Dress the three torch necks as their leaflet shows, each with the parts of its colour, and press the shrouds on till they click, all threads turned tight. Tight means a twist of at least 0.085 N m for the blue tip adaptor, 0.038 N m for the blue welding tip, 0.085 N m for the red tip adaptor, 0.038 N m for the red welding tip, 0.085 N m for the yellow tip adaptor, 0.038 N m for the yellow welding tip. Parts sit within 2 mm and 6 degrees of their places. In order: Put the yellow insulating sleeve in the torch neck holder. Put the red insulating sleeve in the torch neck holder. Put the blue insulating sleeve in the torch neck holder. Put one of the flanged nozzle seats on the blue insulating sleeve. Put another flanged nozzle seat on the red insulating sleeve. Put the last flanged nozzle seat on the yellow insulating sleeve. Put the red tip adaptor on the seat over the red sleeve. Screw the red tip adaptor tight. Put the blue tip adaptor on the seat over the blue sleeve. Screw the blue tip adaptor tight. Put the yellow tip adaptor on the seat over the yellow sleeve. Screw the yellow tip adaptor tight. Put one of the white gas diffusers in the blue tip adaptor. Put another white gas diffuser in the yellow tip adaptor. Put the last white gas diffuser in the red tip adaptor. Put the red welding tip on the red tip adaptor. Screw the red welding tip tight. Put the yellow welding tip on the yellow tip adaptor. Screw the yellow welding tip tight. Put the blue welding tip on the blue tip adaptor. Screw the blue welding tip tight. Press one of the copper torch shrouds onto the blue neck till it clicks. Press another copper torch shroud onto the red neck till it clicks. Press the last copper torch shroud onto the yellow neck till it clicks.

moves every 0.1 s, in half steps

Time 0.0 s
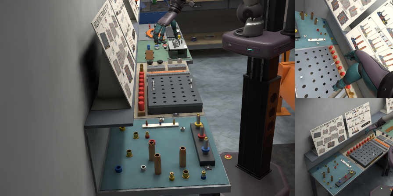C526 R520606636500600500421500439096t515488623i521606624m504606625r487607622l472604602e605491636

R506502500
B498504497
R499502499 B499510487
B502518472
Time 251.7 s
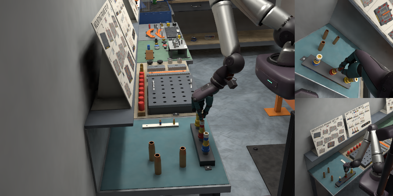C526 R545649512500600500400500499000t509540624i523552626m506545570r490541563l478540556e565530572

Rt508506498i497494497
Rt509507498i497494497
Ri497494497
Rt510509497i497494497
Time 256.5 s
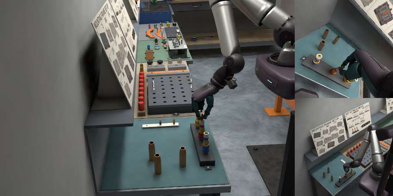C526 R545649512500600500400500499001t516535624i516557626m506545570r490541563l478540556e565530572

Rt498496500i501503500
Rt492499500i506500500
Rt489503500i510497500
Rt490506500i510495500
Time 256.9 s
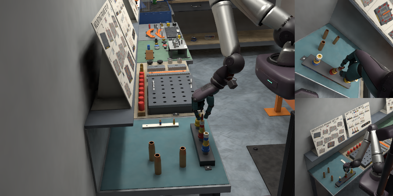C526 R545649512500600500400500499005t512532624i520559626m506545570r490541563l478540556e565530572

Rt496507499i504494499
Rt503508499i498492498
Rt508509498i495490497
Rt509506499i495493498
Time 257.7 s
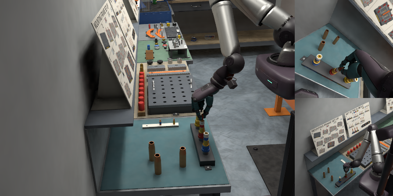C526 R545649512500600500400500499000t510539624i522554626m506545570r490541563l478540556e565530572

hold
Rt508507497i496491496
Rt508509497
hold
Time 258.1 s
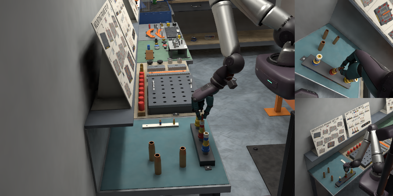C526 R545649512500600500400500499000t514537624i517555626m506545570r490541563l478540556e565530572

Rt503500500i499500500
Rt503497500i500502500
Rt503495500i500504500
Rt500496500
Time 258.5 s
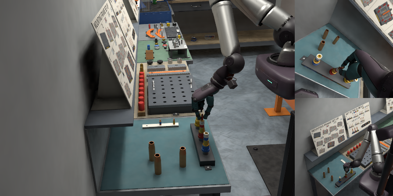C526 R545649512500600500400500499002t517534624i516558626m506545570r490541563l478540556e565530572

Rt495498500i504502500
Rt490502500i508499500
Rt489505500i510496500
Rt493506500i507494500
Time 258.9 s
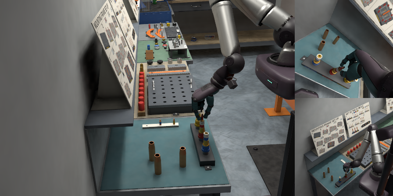C526 R545649512500600500400500499003t508534625i524558626m506545570r490541563l478540556e565530572

Rt500507499i501493499
Rt506509499i496491498
Rt509510498i495490497
Rt508505499i496493498
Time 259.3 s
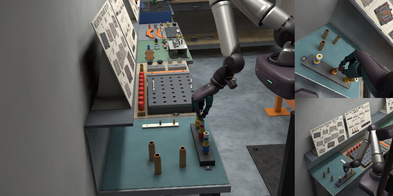C526 R545649512500600500400500499000t508541624i524553626m506545570r490541563l478540556e565530572

hold
Rt508505498i497493497
Ri497493497
Rt508507497i496492496
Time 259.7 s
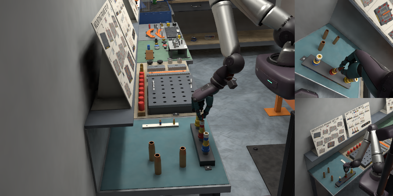C526 R545649512500600500400500499000t510539624i522554626m506545570r490541563l478540556e565530572

Rt508507497
Rt508508497i497491496
Rt507509497
Ri500490497
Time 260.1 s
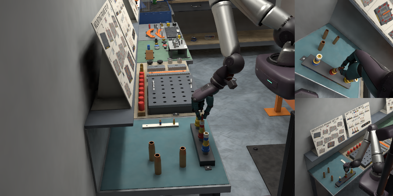C526 R545649512500600500400500499000t514537624i516555626m506545570r490541563l478540556e565530572

Rt503498500i499501500
Rt503495500i500504500
hold
Rt498497500i503503500
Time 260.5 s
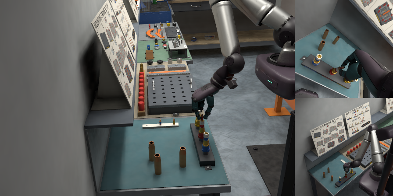C526 R545649512500600500400500499002t517534624i516558626m506545570r490541563l478540556e565530572

Rt492500500i507500500
Rt488504500i509497500
Rt490505500i508495500
Rt497507499i503494499
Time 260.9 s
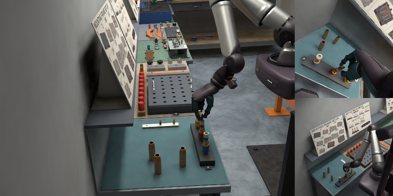C526 R545649512500600500400500499001t506535624i525557626m506545570r490541563l478540556e565530572

Rt504509499i498492498
Rt508510498i495490497
Rt509506500i496493499
hold
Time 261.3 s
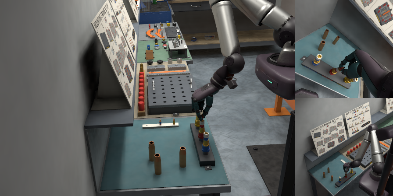C526 R545649512500600500400500499000t508541624i524553626m506545570r490541563l478540556e565530572

Rt508504499i497493497
Rt508505498i497493497
Rt508506497i496492496
Rt508507497
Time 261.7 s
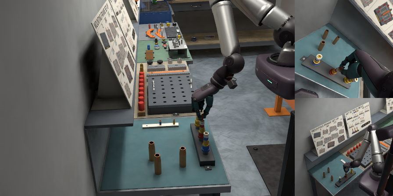C526 R545649512500600500400500499000t511538624i521554626m506545570r490541563l478540556e565530572

Rt508508497i497491496
hold
Rt507510497
Rt504499500i499500500
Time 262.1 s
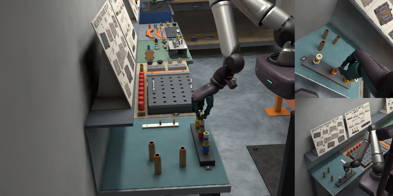C526 R545649512500600500400500499000t514537624i517555626m506545570r490541563l478540556e565530572

Rt503497500i499503500
Rt503495500i499504500
Rt499496500i501503500
Rt494498500i506501500
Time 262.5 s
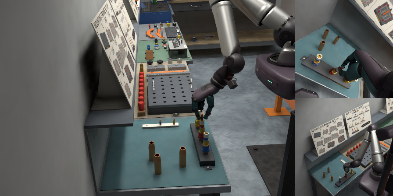C526 R545649512500600500400500499004t517533624i516559626m506545570r490541563l478540556e565530572

Rt489502500i509498500
Rt489505500i509495500
Rt494507500i505494500
Rt502508499i500493498
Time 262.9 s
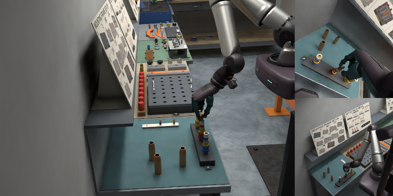C526 R545649512500600500400500499000t505536624i526556626m506545570r490541563l478540556e565530572

Rt508510498i496490497
Rt509509498i495490497
Rt508504499i496493498
hold
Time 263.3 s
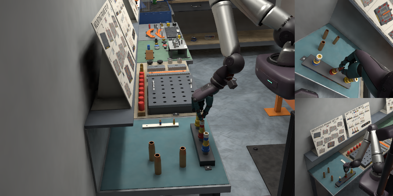C526 R545649512500600500400500499000t509540624i523553626m506545570r490541563l478540556e565530572

Rt508505499i497494497
Rt508506498i497493497
Rt508507498i496492497
Rt509507497
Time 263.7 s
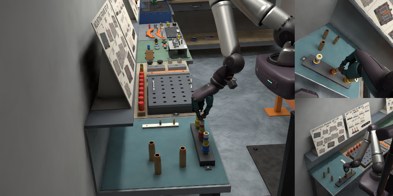C526 R545649512500600500400500499000t510539624i521554626m506545570r490541563l478540556e565530572

Rt508508497i497490496
hold
Rt506510497
Rt503498500i500502500
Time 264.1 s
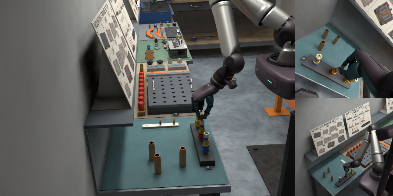C526 R545649512500600500400500499000t515537624i516555626m506545570r490541563l478540556e565530572

Rt502495500i499505500
Rt501495500i500504500
Rt496497500i504502500
Rt491501500i508499500
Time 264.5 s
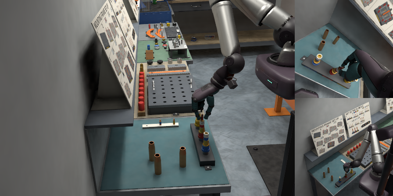C526 R545649512500600500400500499005t516532624i517559626m506545570r490541563l478540556e565530572

Rt489504500i510496500
Rt492506500i507495500
Rt499507499i502494499
Rt505509499i497491498
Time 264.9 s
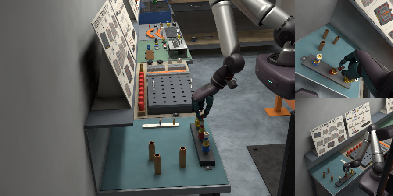C526 R545649512500600500400500499000t506537624i526555626m506545570r490541563l478540556e565530572

Rt508510498i495490497
Rt508505499i496493498
hold
Rt508505499i497494497
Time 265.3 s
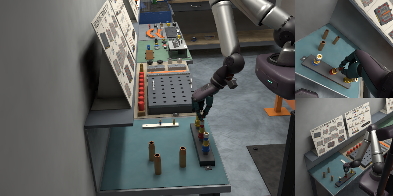C526 R545649512500600500400500499000t509540624i523553626m506545570r490541563l478540556e565530572

Rt508506498i497493497
Ri496492497
Rt508507497
Rt508508497i497491496
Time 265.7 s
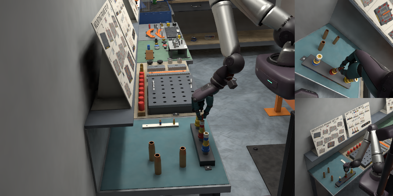C526 R545649512500600500400500499000t512538624i519555627m506545570r490541563l478540556e565530572

hold
Rt507510497
Rt504499500i499500500
Rt503496500i499503500
